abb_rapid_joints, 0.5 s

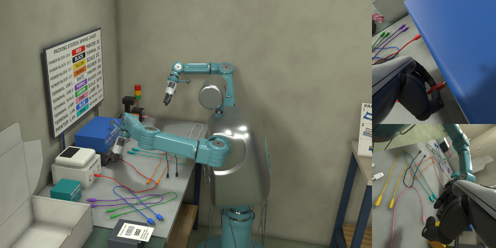R joints 10 122 14 101 -24 68 94, 482 -332 199, 26 0 -97, 0 100 0, 12, tips 17 28 106, 17 66 108, 6 44 74. L joints 114 3 -101 63 79 -99 157, 653 68 19, 25 -22 -94, 4 -97 24, 1, tips 18 -34 106, 19 -56 108, 6 -45 63. Torso joints 144. Base. Camera 3 1690 974, 16 -90 -40, -98 -19 4
T_ROB_R: MoveAbsJ [9.9,122.0,14.1,100.9,-23.9,67.6,94.4], vmax, fine, tool0;
T_ROB_R: g_MoveTo 11.8;
T_ROB_R: Set_thumb [17.2,28.1,106.3];
T_ROB_R: Set_index [17.3,66.3,107.9];
T_ROB_R: Set_middle [6.3,43.6,73.8];
T_ROB_L: MoveAbsJ [113.6,3.5,-100.7,63.3,79.3,-99.2,156.7], vmax, fine, tool0;
T_ROB_L: g_MoveTo 0.9;
T_ROB_L: Set_thumb [17.5,-34.5,105.8];
T_ROB_L: Set_index [18.6,-56.1,107.7];
T_ROB_L: Set_middle [6.5,-44.6,62.9];
Set_torso [143.7];
Set_base [0.0,0.0,0.0];

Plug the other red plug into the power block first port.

T_ROB_R: MoveAbsJ [9.8,122.1,14.2,100.9,-23.9,67.6,94.4], vmax, fine, tool0;
T_ROB_R: g_MoveTo 12.2;
T_ROB_R: Set_thumb [17.0,28.1,106.3];
T_ROB_R: Set_index [17.5,66.6,108.2];
T_ROB_R: Set_middle [6.3,43.6,74.0];
T_ROB_L: MoveAbsJ [113.7,3.3,-100.9,63.1,77.9,-98.3,158.0], vmax, fine, tool0;
T_ROB_L: g_MoveTo 0.3;
T_ROB_L: Set_thumb [17.8,-41.0,102.7];
T_ROB_L: Set_index [19.6,-49.6,104.4];
T_ROB_L: Set_middle [6.5,-44.7,62.8];
Set_base [-0.1,0.0,0.0];
